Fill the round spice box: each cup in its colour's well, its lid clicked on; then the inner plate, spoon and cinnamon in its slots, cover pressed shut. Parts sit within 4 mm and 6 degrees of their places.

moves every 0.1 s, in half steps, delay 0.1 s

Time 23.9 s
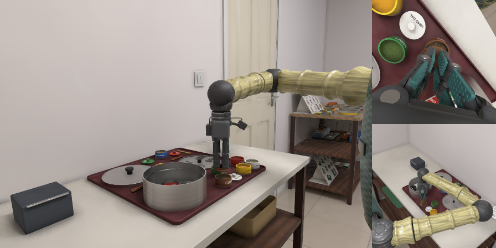C510 R527569450500600501478501402009e601504544

hold
hold
hold
R497514499
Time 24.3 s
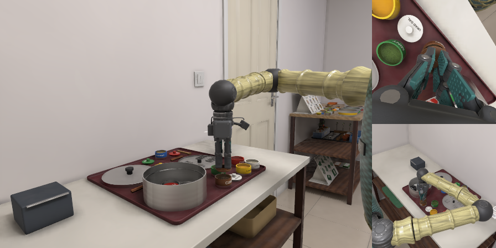C510 R528569450501600501478501402009e601503544

R497528499
R497536499
R500536500
R500536500
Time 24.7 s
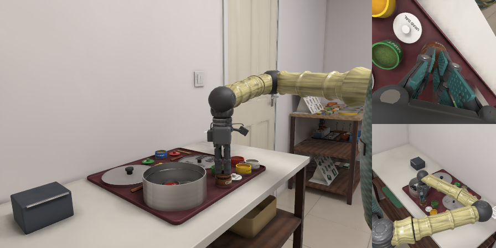C510 R528576450501600501478501402009e600506543

R500530500e502520504
R500530500e502524504
R500530500499500498500e501518502
hold
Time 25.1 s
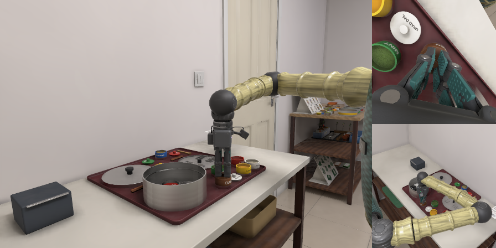C510 R528577449500600501478501402009e601508544

hold
R500518500
R500504500
R500478500
R497448499
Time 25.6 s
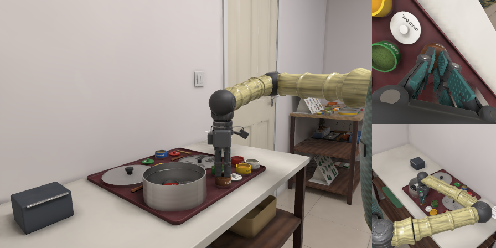C510 R528576450500600500478500402009e601506544

R487420496e492462493
R471410492e479462486
R446418488
R426434484
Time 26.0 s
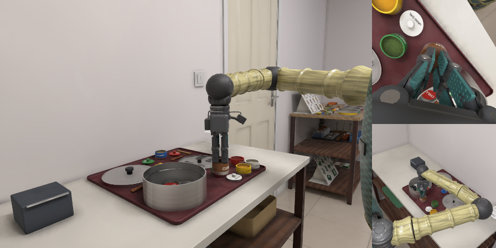C510 R523559449500600500478500402009e597498541

R414444482
R411454481
R407470481e435488457
R401490479e431502455
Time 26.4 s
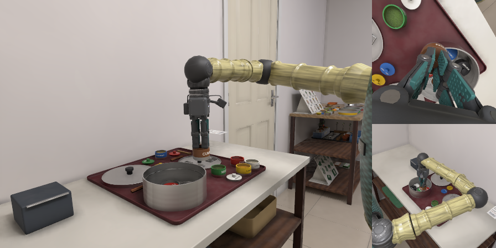C510 R505548445501600500478500402009e583492532

R401512479
R401524479
R411528481
R422526484
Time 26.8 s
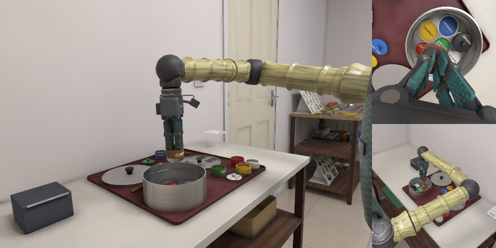C510 R483550441502600500478500402009e568494521

R445518490
R468512494
R486506498
hold
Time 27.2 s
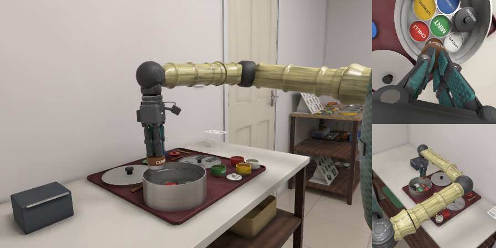C510 R473554439501600500478500402009e563496517

hold
hold
R501514497
R499532498e499522503
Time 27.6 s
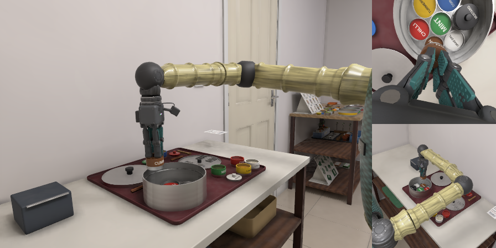C510 R472555439500600500478500402009e563496517

R499556498e496534502
R500572500e496538502
R502570499e496534500
R502556499e499532503
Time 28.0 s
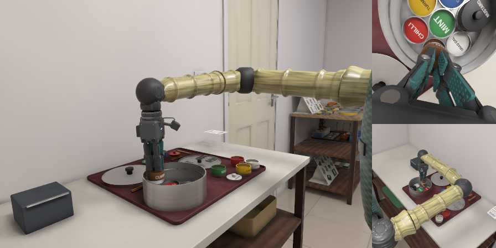C510 R472569439501600500478500402009e562504517

R500540500e497520499
R500528500e496512497
Re500506500
hold
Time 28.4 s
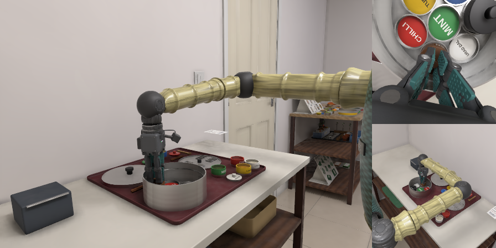C510 R472575439500600500478501402009e562507517

hold
hold
R499504498500500500510
R499504498500500500508
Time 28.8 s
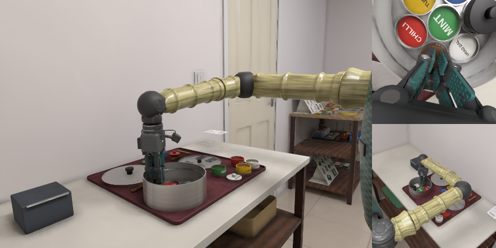C510 R472575439500600500478500402011e562507517

hold
R500504500
R500502500
R500492500
R500478500
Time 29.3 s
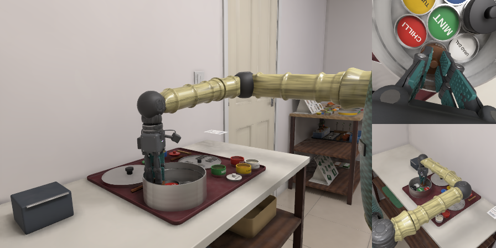C510 R472575439500600500478500402017e562507517

R502456504
R504442512
R507450535
R512468557502500499513e535492532
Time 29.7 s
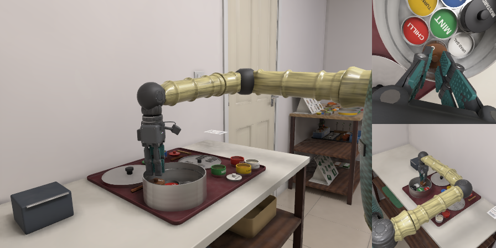C510 R473567440500600500478500402017e563502518

R517486579
R519496592
R521504597
R520508598
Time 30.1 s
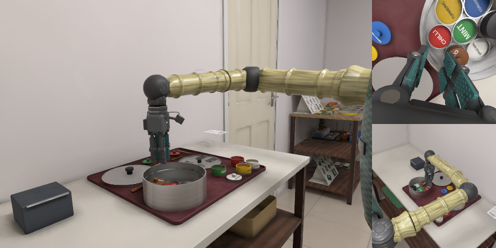C510 R476563456500600501478501402030e572501526

R518522594
R518534590e550522535
R517538579e545528530
R515534567
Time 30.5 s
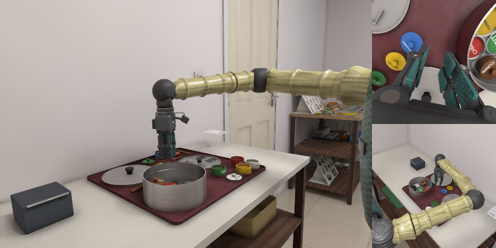C510 R480567477500600501478501402030e584504535

R511526546
R507514526
R502506512
hold
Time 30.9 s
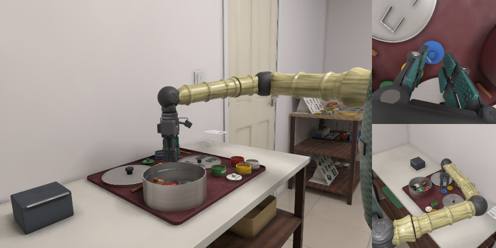C510 R483573488500600501478501402030e591507539

hold
hold
R501510497500500500494
R500522500
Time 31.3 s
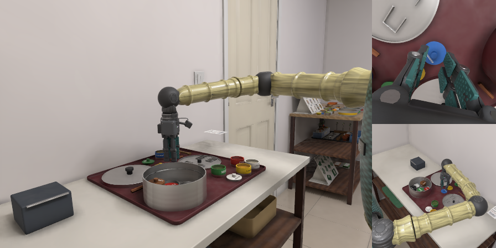C510 R483574488500600501478501402030e591507539

R500536500
R500544500
R502536499
R500518500
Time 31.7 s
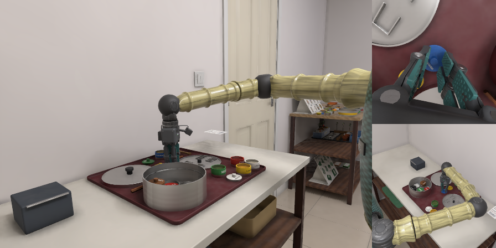C510 R483583489501600501478501402024e590510539

R499506498
hold
hold
R500500500500500500476
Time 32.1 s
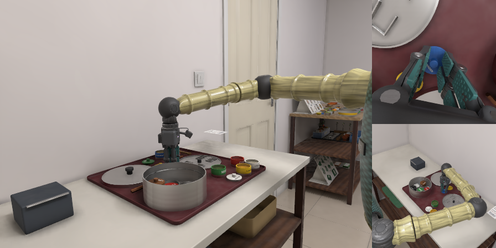C510 R483583488501600501478501402024e590511539

hold
hold
hold
R500494500
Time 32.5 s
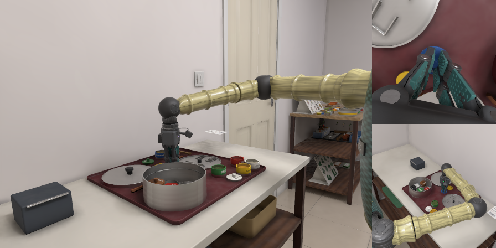C510 R483583489501600501478501402009e590511539

R500484500
R497474511
R491466525
R482468548e506496503
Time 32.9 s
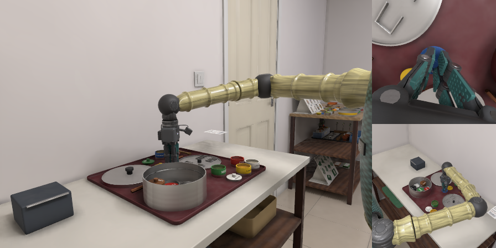C510 R482579491500600501478501402009e591509539

R475474569
R469484584
R466482590
R468480589
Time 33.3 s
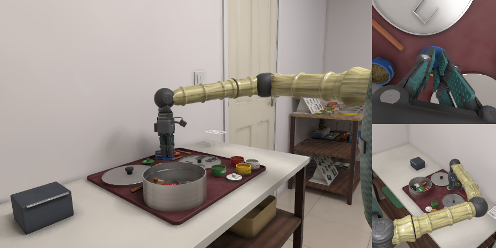C510 R476574509501600500478500402009e591508539

R468480589
R469482584
R472484576
R478488561
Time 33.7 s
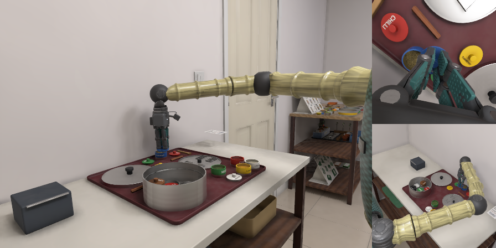C510 R469570527501600500478500402009e588506537

R485492540
R491494518
hold
R500498500
